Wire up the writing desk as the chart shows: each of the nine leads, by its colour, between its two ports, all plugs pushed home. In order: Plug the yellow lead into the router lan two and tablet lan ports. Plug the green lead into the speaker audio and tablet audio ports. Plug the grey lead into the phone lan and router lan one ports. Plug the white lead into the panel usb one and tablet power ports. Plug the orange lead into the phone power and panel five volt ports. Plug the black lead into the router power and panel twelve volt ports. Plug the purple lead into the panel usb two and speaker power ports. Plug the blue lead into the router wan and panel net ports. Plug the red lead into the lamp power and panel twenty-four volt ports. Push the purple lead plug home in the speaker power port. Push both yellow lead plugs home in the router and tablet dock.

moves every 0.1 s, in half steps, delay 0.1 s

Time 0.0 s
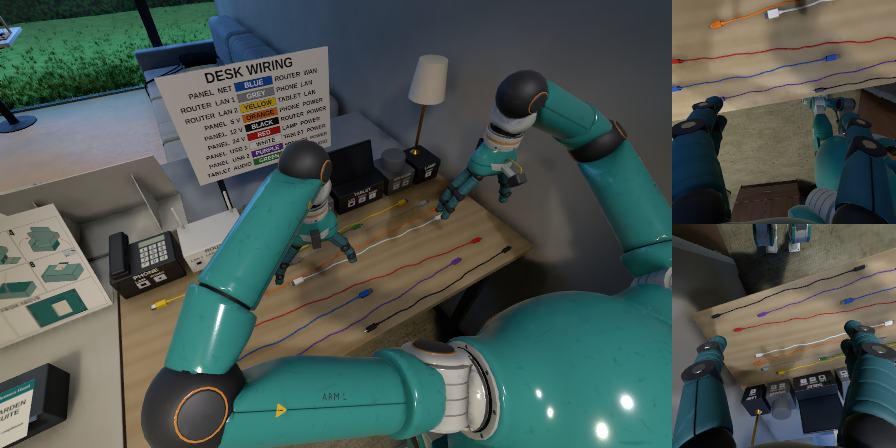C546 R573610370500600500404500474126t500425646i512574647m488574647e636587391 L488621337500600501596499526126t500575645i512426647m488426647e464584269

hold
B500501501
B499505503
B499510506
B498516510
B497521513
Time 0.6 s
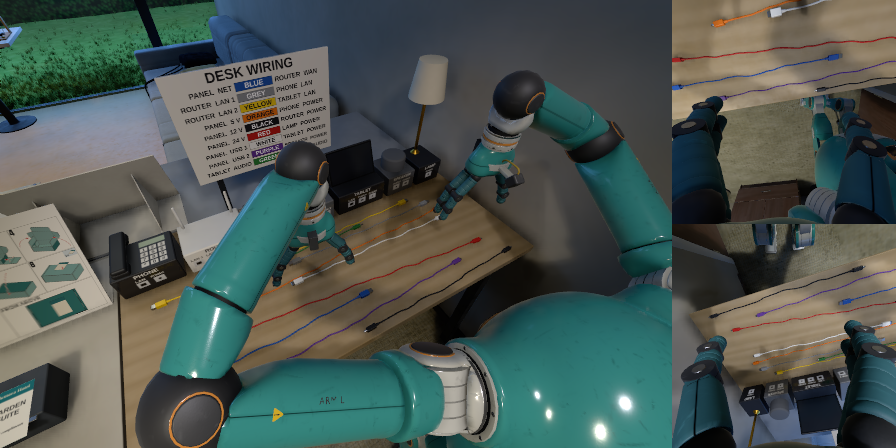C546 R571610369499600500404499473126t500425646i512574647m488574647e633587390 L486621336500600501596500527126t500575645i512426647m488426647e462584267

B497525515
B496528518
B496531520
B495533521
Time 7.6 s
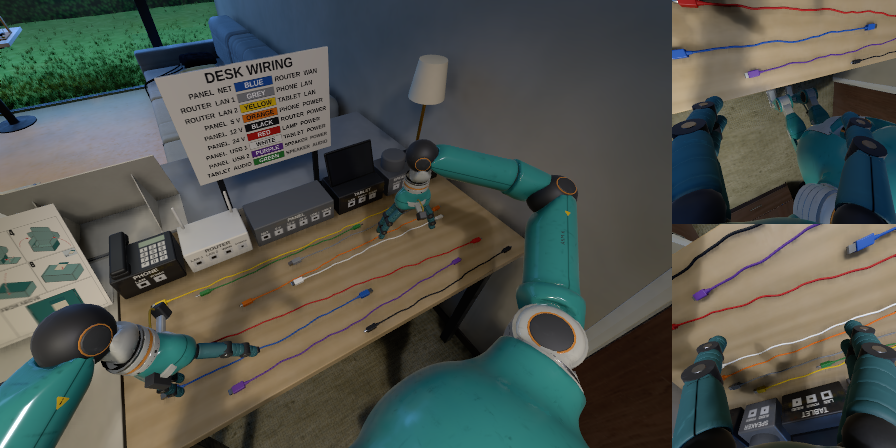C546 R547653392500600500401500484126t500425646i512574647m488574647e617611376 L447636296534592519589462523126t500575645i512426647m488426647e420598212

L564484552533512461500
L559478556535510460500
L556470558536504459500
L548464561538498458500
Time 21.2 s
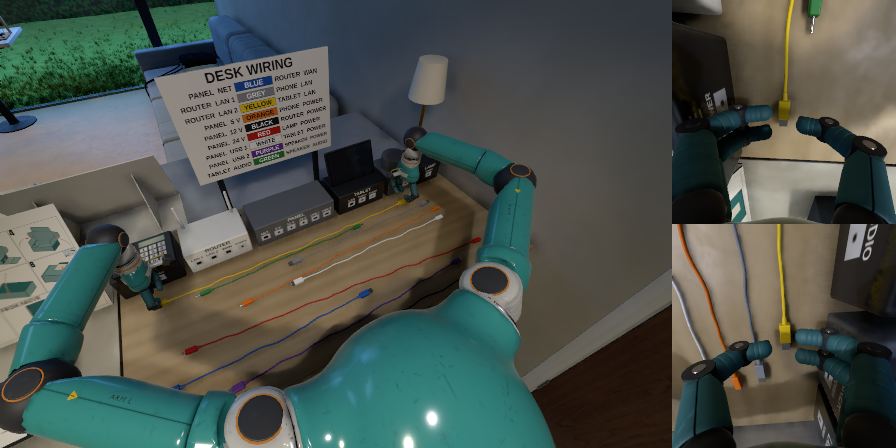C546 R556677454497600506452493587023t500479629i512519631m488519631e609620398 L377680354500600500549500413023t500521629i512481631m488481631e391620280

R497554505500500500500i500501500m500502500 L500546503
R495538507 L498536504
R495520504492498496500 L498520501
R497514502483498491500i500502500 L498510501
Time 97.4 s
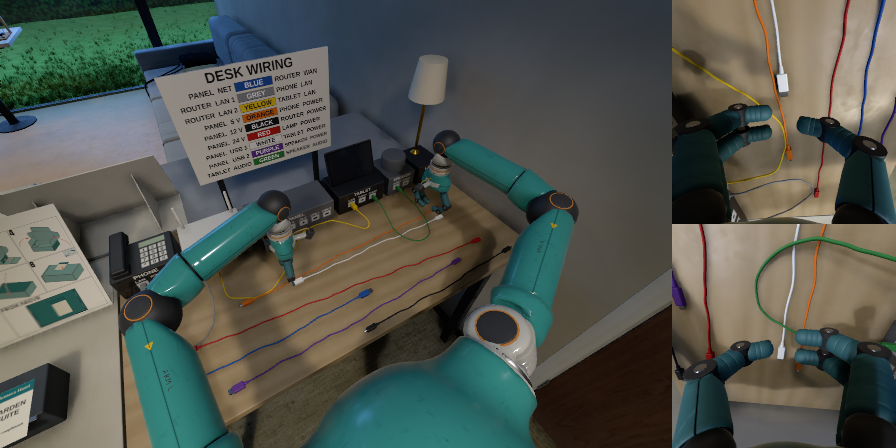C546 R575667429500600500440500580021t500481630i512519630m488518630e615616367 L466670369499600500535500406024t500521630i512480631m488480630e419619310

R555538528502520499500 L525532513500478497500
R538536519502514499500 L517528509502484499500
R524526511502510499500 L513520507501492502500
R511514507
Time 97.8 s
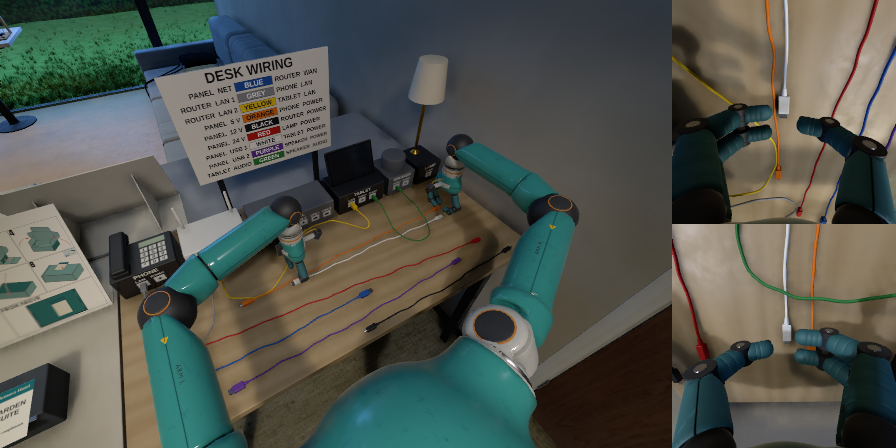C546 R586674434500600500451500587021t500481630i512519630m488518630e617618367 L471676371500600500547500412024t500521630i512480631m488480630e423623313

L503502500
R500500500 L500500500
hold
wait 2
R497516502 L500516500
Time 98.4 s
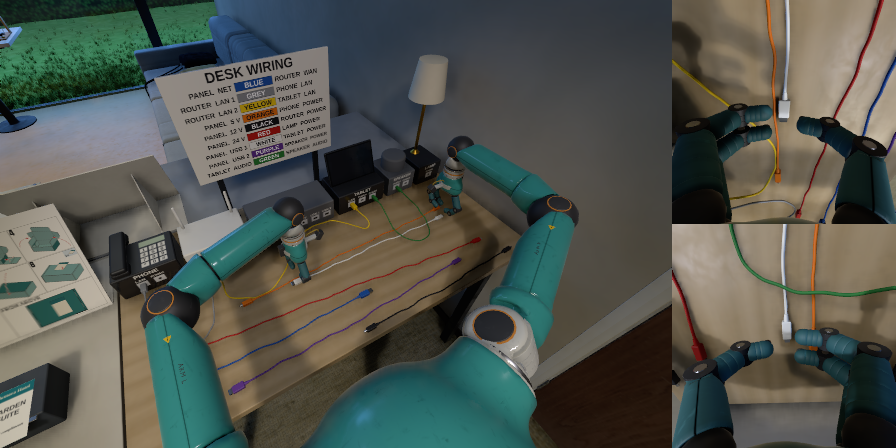C546 R587676435500600500452500588021t500481630i512519630m488518630e617619367 L472677372499600500548500412024t500521630i512480631m488480630e424624314

R494534502 L502534499
R494544502 L502544499
R497544502 L500542500
R498536501 L500534500502498499500
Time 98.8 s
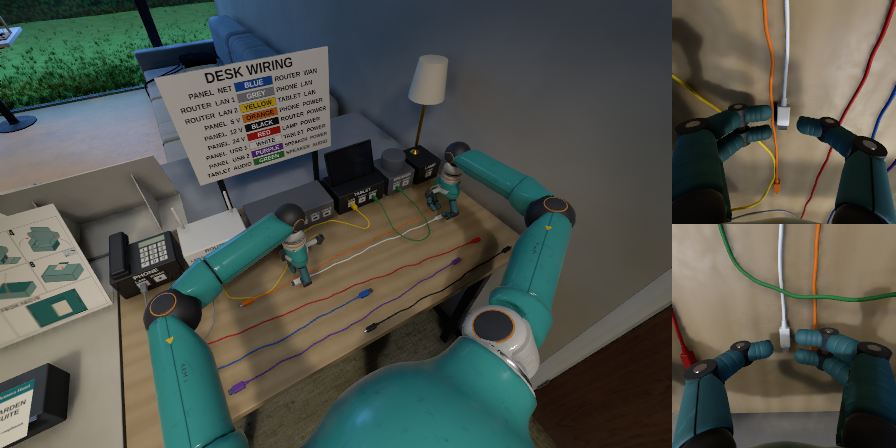C546 R586681436500600500452500588021t500481630i512519630m488518630e616620368 L472683372499600500548500412024t500521630i512480631m488480630e424627314

R500524500 L500522500
R500512500 L500510500500500500500
L500504500
Rm500501501
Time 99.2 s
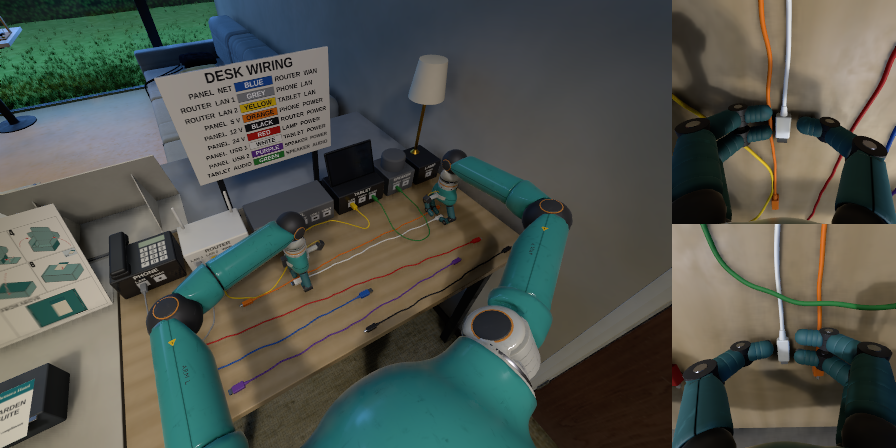C546 R585687436500600500452500588020t500481630i512519630m488518630e616622368 L472688372500600500548500412024t500521630i512480631m488480630e424630314

hold
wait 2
Rm500501500 L498500501
hold
hold
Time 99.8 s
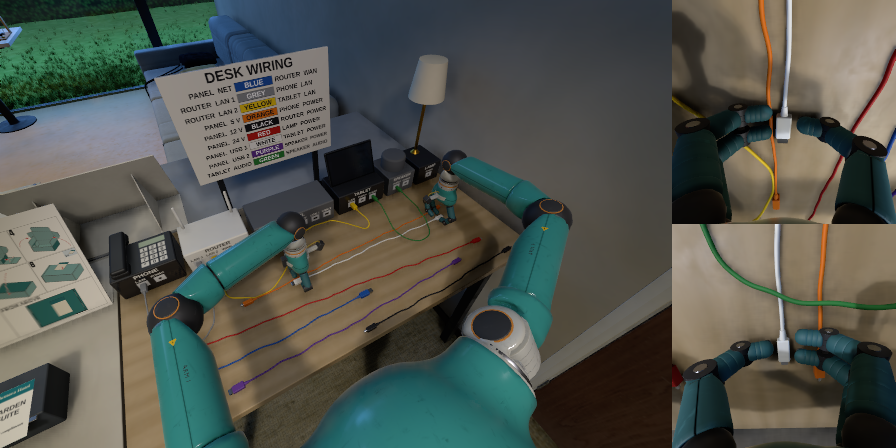C546 R586687436500600500452500588021t500481630i512519630m488518631e616622368 L472688372500600500548500412024t500521630i512480631m488480630e424630314

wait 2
Rt500505500i500495500m500495500 Lt500495500i500505500m500505500
hold
Rm500495500 Lt500495500i500505500m500505500
Rt500503500i500495500m500495500 Lt500496500i500505500m500505500
Rt500503500i500495500m500495500 Li500505500m500505500
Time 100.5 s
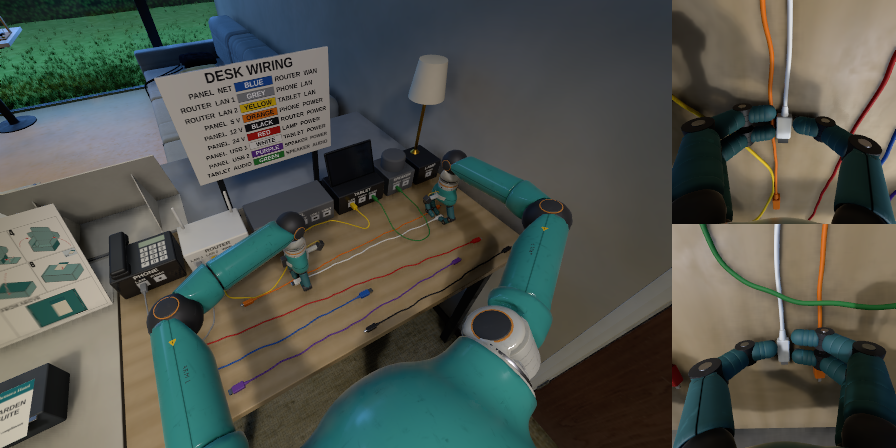C546 R586687436500600500452500588012t500485630i512514630m488515631e616622368 L472688372500600500548500412015t500517630i512485631m488485630e424630314

Rt500503500m500495500 Lt500502500i500505500m500500501
Rt500498500i500495501m500500499 Li500505500m500499500
Ri500495500m500501499 Lt500496497i500503498m500504498
Ri500495500 Lt500489494i500507495m500509495
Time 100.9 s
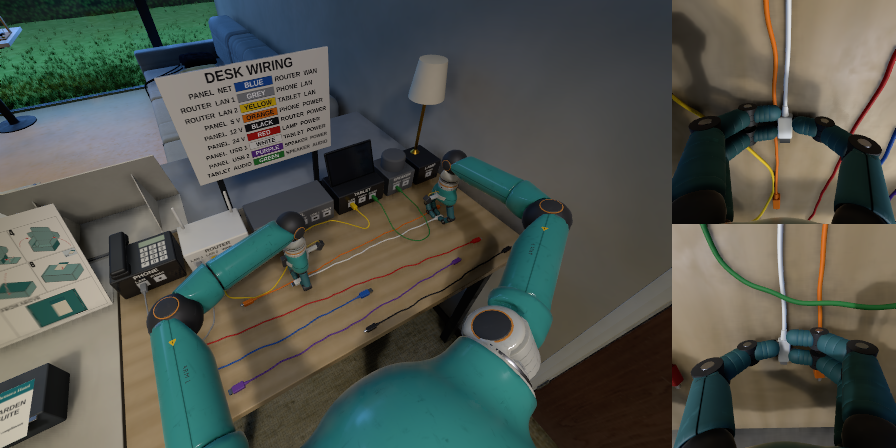C546 R586687436500600500452500588007t500486630i512510631m488512631e616622368 L472688372500600500548500412013t500517630i512489631m488486631e424630314

Rt500504498i500498498m500497499 Lt500487493i500507495m500510495
Rt500512493i500494495m500491496 Lt500491496i500506497m500508497
Rt500518489i500489492m500487493 Lt500489494i500507496m500509496
R500502500m500488493 Lt500488493i500508495m500511495
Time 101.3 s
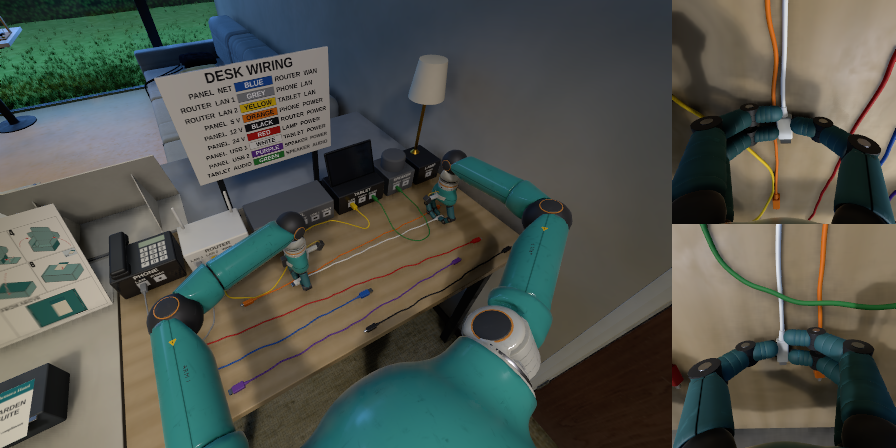C546 R586687436500600500452500588006t500486629i512508631m488511630e616622368 L472688372500600500548500412009t500515629i512490630m488488630e424630314

Rt500512492i500490493m500490495 Li500509494m500511494
Rt500513492i500489493 Lt500486492i500510494m500512494
R500502500t500515490i500488492m500488494
R500502500498500501500t500516489i500487491m500487493
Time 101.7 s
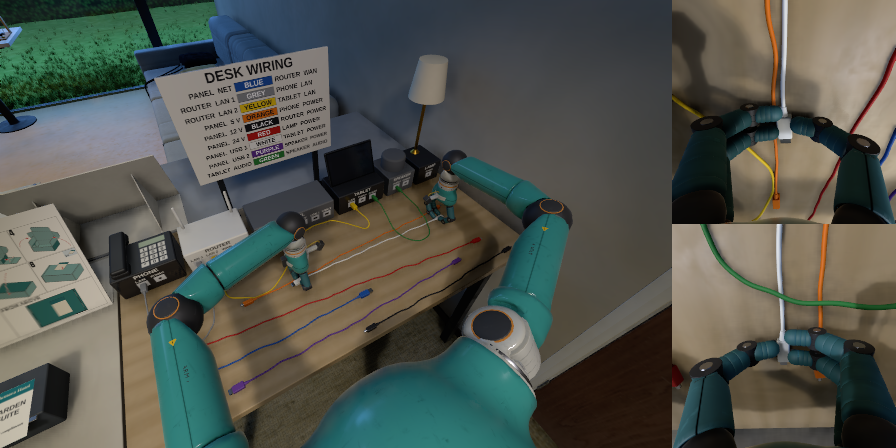C546 R586687436500600500452500588006t500487629i512509631m488511630e616622368 L472688372500600500548500412008t500515629i512490630m488488630e424630314

Rt500517488i500486490m500486492
R500492500 L498494501
R500476500 L498480501
R502452499t500514491i500488493m500489494 L500462500e499474498
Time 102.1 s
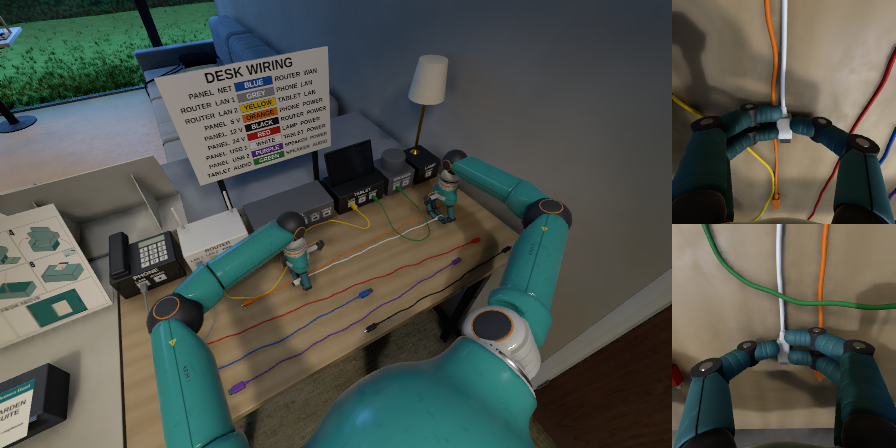C546 R586687436500600500452500588006t500487629i512509631m488511630e616622368 L472688372500600500548500412008t500514630i512490630m488487631e424630314

R504432492t500512492i500490493m500490495 L500446497e499466498
R515426473 L507436487e496466495
R529434449 L517432469e494462492
R537442430t500513492i500489493m500489494 L527436453
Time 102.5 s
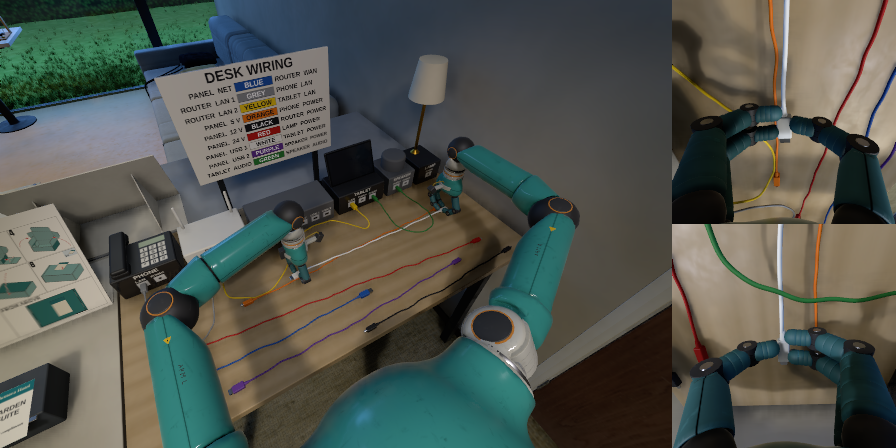C546 R587674433500600500452500588006t500487629i512509631m488511630e618618365 L472677371500600500548500412008t500514630i512490630m488487631e423624313

R538450422500498500500 L533448441499500498500
R518462430500488500500t500514490i500488491m500488493 L533460438497502500500
R481476444498476501500t500516489i500486491m500487492 L528466445497508500500t500486491i500511494m500514493
R451492460497468500500t500517488i500486490m500486492 L517478464500516500500t500485490i500512493m500514492
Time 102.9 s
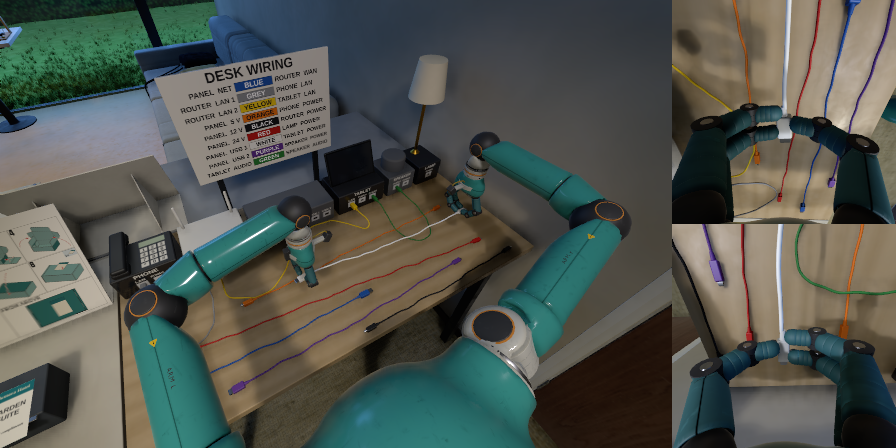C546 R594663417500600501449499586006t500487630i512509631m488511630e629609352 L478665359500600500548500412008t500514630i512490630m488487631e421617311

R436502474497464500500t500515490i500487491m500487493 L502490486500524500500
R430506482498464501500t500512492i500489493m500490494 L493498501499530498500
R428506483498464501500 L491502507499530498500
R428506483498464501500 L490504510500530500500
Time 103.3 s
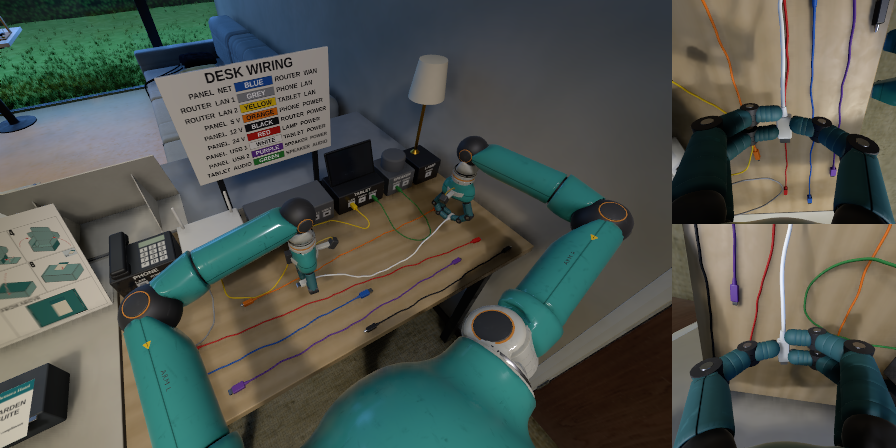C546 R581662411500600500429500570006t500487630i512509631m488511630e628609353 L480662354500600500532500405008t500514630i512490631m488488631e420616310

R430506482498464501500 L491506512500532500500
R430506482500466500500 L491506512500532500500
R428506483501466502500e471510531 L490506510501530502500e500502497
R430506482500464503500e466508532 L490506510501530502500e500500497
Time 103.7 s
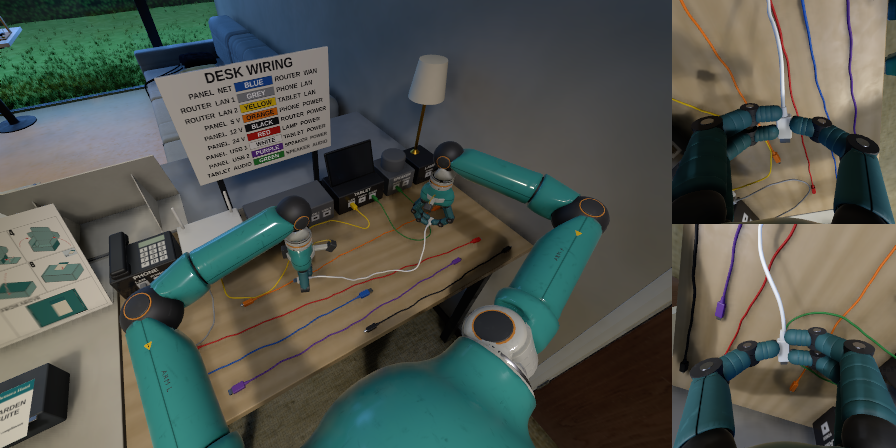C546 R566663407500600500413500548006t500487630i512509631m488511630e623613360 L478663357500600500509500400008t500514630i512490631m488488631e420618310

R430504482498464501500 L490504510500530500500e500500500
R430506482500466500500 L490504510500530500500
R428506483500466500500 L490506510500530500500
R430506482500464500500 L490506510500530500500
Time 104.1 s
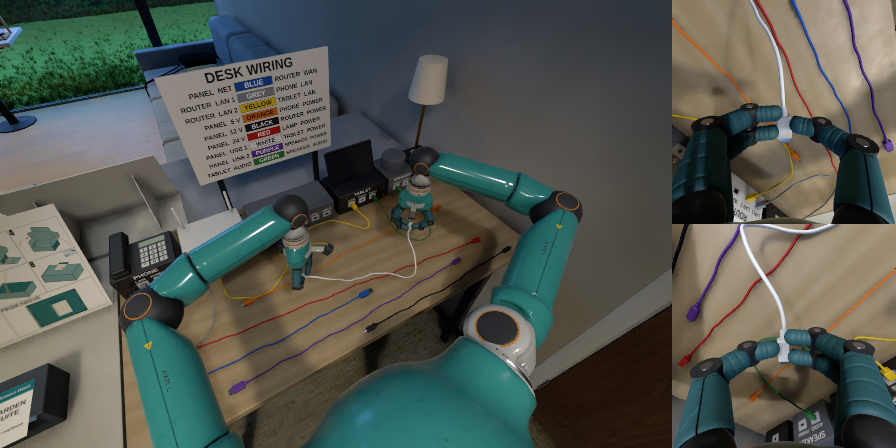C546 R550665403500600500403500524006t500487630i512509631m488511630e615615367 L476664359500600500486500401008t500514630i512490631m488488631e420618310

R430506482501464502500 L491504512502530499500
R435504482501468502500 L492504509502532499500
R445504485500474500500 L492506509501532502500
R464504490498482501500 L492504509501522502500
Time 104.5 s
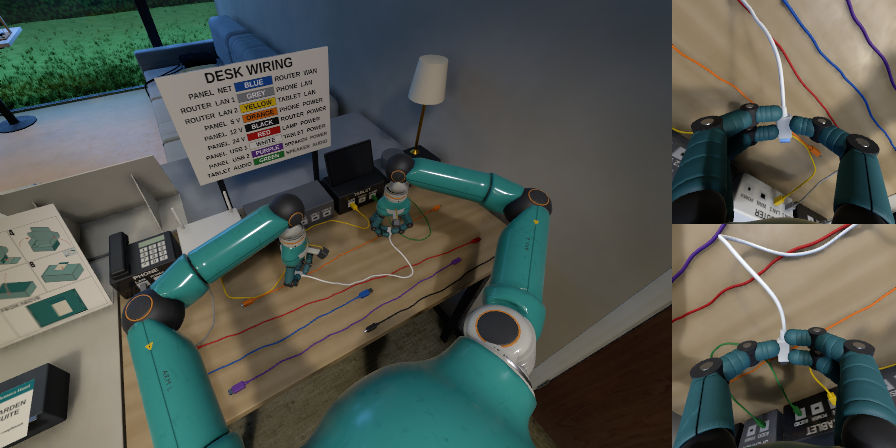C546 R535666399500600500400500497006t500487629i512509631m488511630e605619374 L474666361501600500463500407008t500514630i512490631m488488631e420620310

R485502497 L497502505500510500500
hold
hold
hold
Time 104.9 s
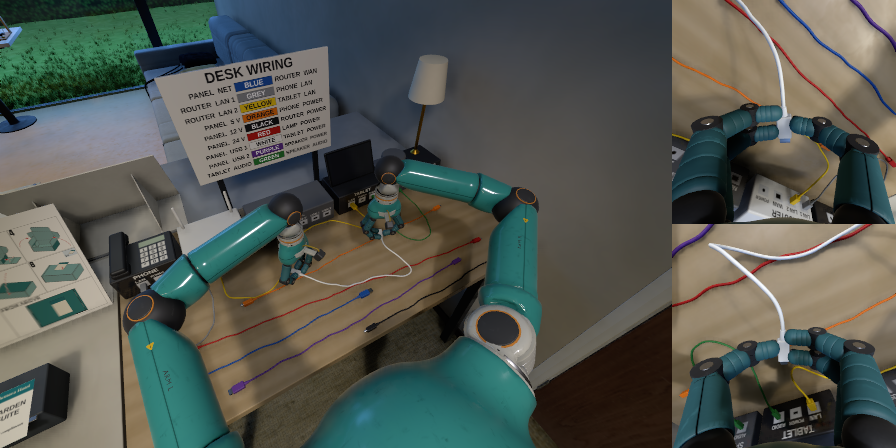C546 R530666397499600500401499489006t500487629i512509631m488511630e601620376 L473666362500600500454500411008t500514630i512490631m488488631e420621310

hold
B501499500
R500500500502500499500t500511493 B504495500
B509488500
B513482500
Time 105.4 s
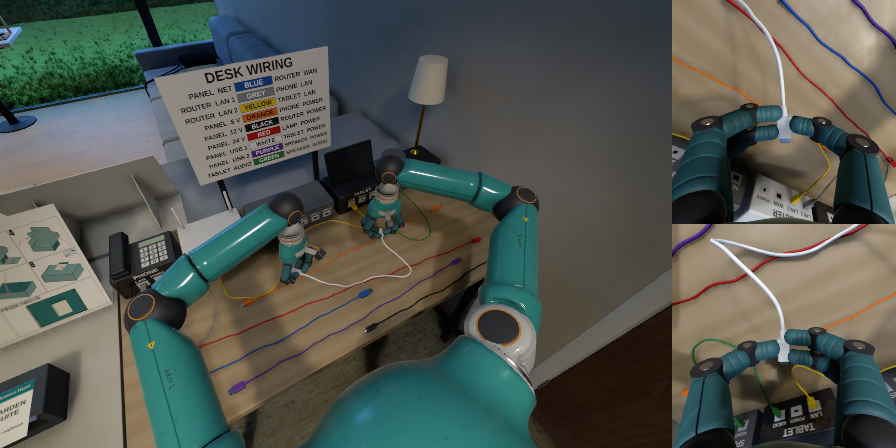C546 R531666399500600500401500489006t500487630i512509631m488511630e601620377 L473666364500600500454500411008t500514630i512490631m488488631e420621311

B517476500
B520472501
B522469501
B524467500
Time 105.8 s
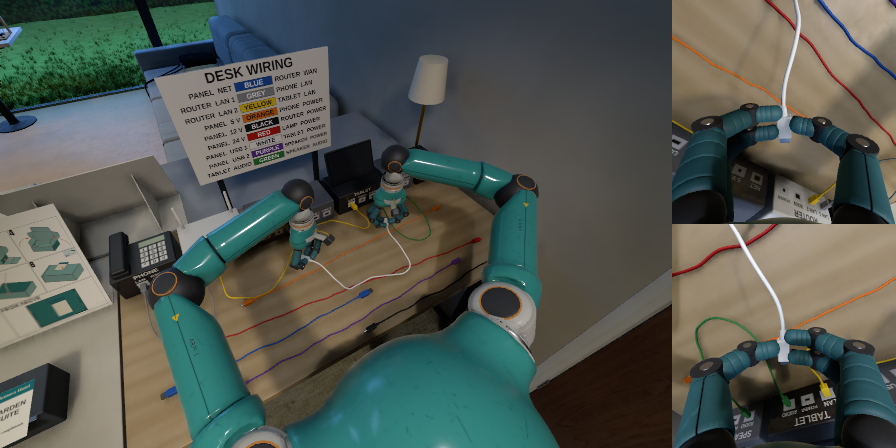C546 R536666411500600500401500489006t500487630i512509631m488511630e606620388 L479666376500600500454500411008t500514630i512490631m488488631e425620322

B525465500
B524465501
B523467501
B522469500
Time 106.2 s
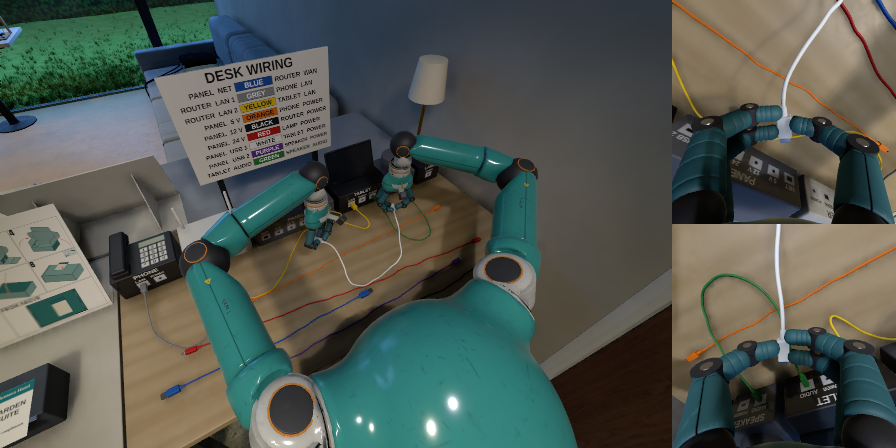C546 R544666428500600500401500489006t500487630i512509631m488511630e614620405 L487666393500600500454500411008t500514630i512490631m488488631e433620339

B519473500
B516477500
B513482500
B509488500
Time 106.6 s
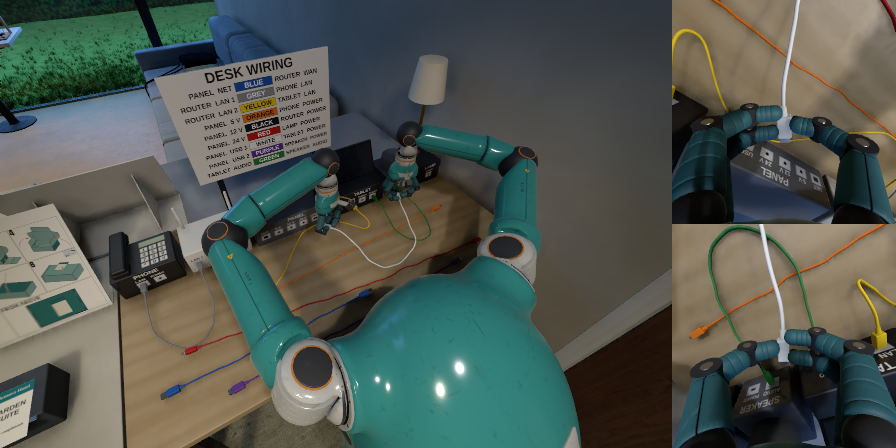C546 R550666441500600500401500489006t500487630i512509631m488511630e620620418 L493666405500600500454500411008t500514630i512490631m488488631e439620352

B504495500
hold
hold
hold
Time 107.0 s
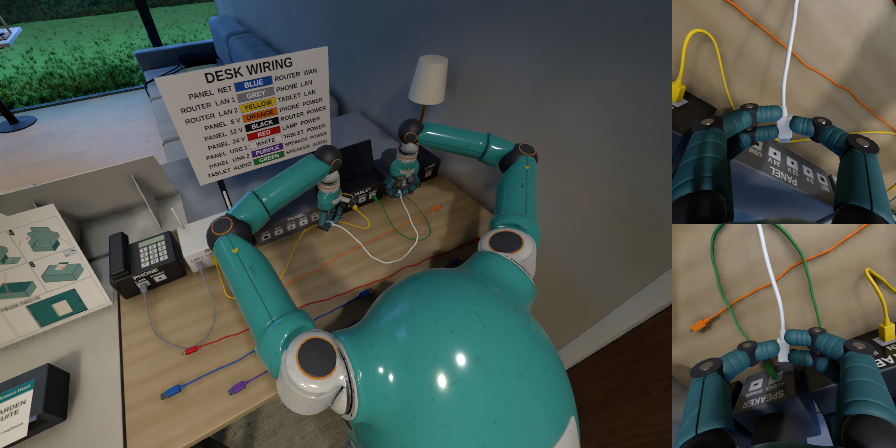C546 R551666443500600500401500489006t500487630i512509631m488511630e622620422 L494666408500600500454500411008t500514630i512490631m488488631e441620356

hold
hold
hold
R489500496500496500500 L492500506501510502500
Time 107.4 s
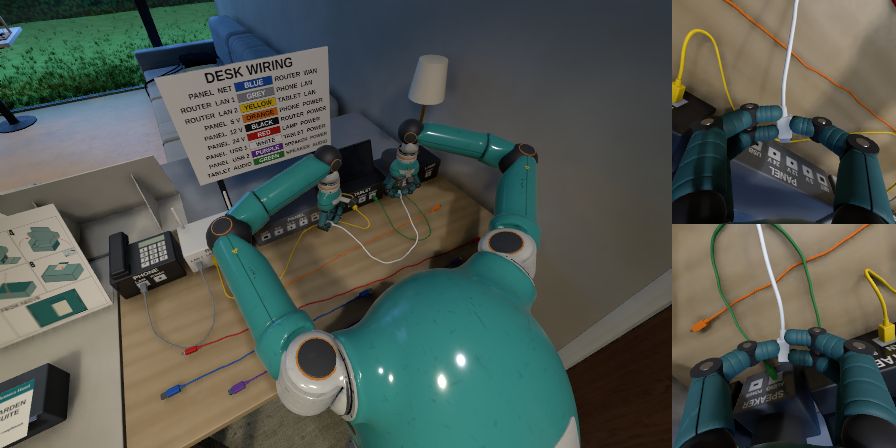C546 R551666443500600500401500489006t500487630i512509631m488511630e622620422 L494666408500600500454500411008t500514630i512490631m488488631e441620356

R477500490501492502500 L484502515501522502500
R462500484501484502500 L482506519501530502500
R452500481501478502500 L485510517501534502500
R446500479501476502500 L488514514502536503500
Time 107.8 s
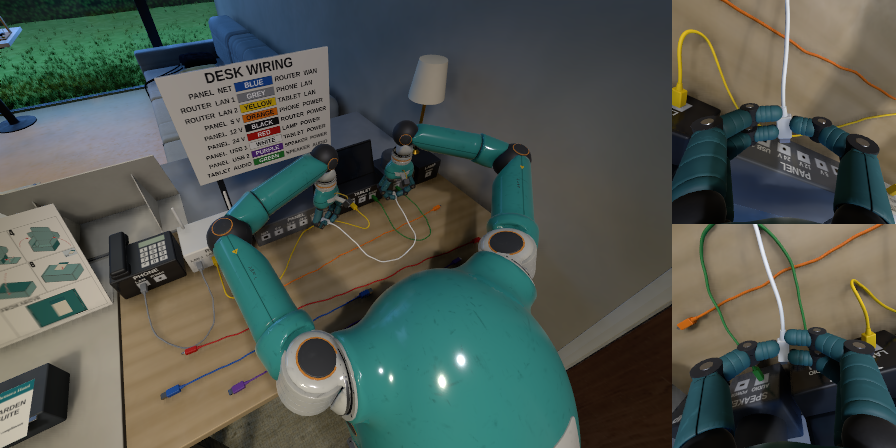C546 R545666440499600501402499480006t500487630i512509631m488511630e618621423 L491667411499600501440500420008t500514630i512490631m488488631e441621356

R443502479502474503500 L491518512504536502500
R441510483502472503500 L493522511504536502500
R445522492501472504500 L493524511502534503500
R458536505501474504500 L494522512502534503500
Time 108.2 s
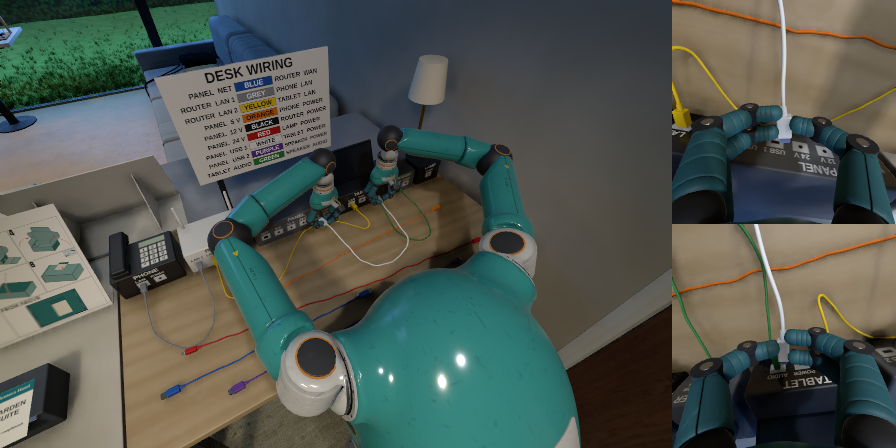C546 R532668436497600502408498461006t500487630i512509631m488511630e608623427 L489671413498600503420500440008t500514630i512490631m488488631e440624356

R474546518501478504500 L494524512504534502500
R483546521501486502500 L493530513503526500500
R488538520e487512503 L490536516500516500500
R489524519 L489530519500508500500
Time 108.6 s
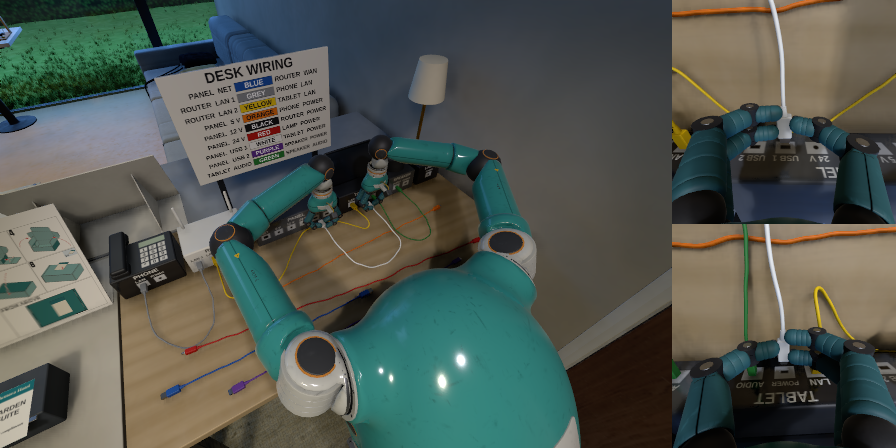C546 R527677440495600502414497449006t500487630i512509631m488511630e603629428 L487677416498600505409500458008t500514630i512490631m488488631e440627356

R492510516 L489520519
R497504510t500511494i500489492m500489493 L493508513
hold
hold
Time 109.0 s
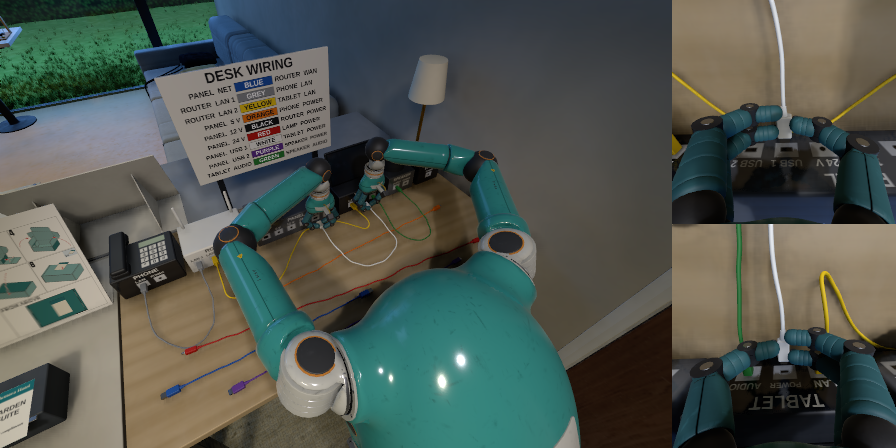C546 R525679443495600502414497449006t500487630i512509631m488511630e601629428 L485681420498600505408500460008t500514630i512490631m488488631e441629357

hold
Rt500508496i500499501m500489494
R498500501499500498500t500506497i500502503m500490495
R495498507493498495500 L495500504
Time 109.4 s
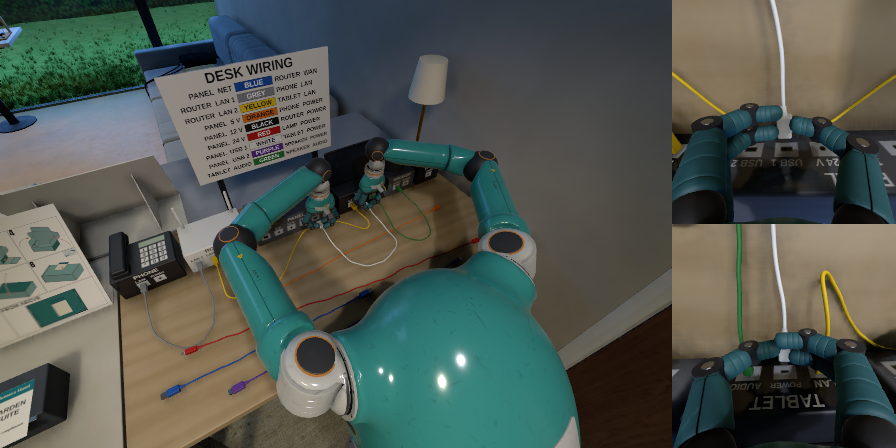C546 R525679443495600502414497449001t500488630i512500625m488512630e601630428 L485681420498600505408500460008t500514630i512490631m488488631e441629357

R493496511488496491500t500508496i500500501m500489494 L492500509
R491496512492496493500 L491500512
R494498512498498497500 L494498512
R494500512 L494498512e505492503
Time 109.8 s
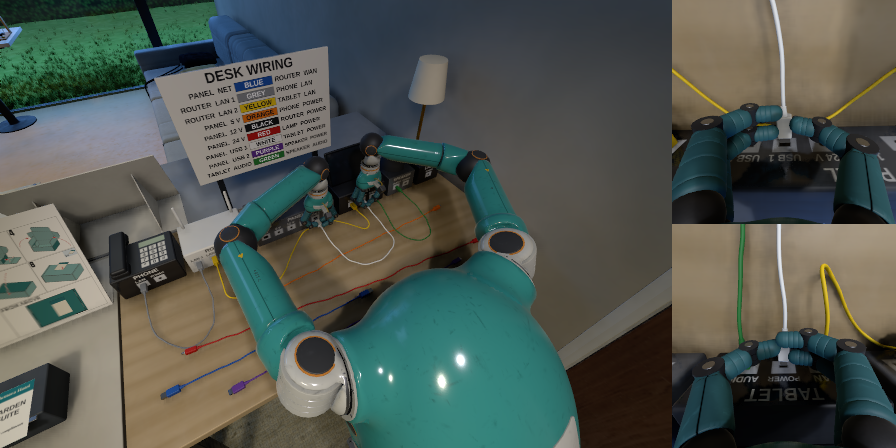C546 R524679445499600496415498447001t500488631i512500627m488511630e597630429 L484681421498600505408500460008t500514630i512490631m488488631e442629357

R494500512 L493500511
R495500509 L493500508t500484489m500515491
Rt500511494i500498500m500487494 Lt500483487i500513492m500517489
Rt500512492i500496499m500486493 Lt500482487
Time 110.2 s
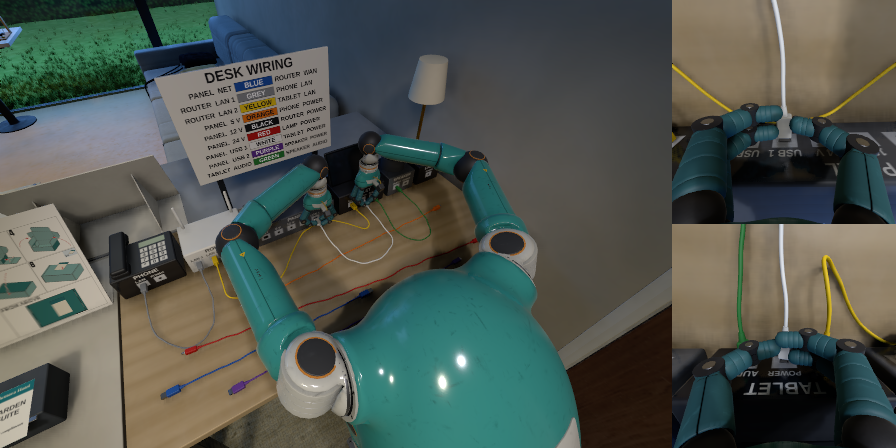C546 R523679446500600496415498447001t500488631i512500627m488511630e595630429 L483681423498600505408500460008t500514630i512490631m488488631e443628357

Rt500514490i500495497m500485492 L497500505
Rt500516488i500495496m500483490
Rt500517487i500494496m500482489
Rt500518486i500494496m500481489
R497500505t500519486i500493496m500480489 L493500511
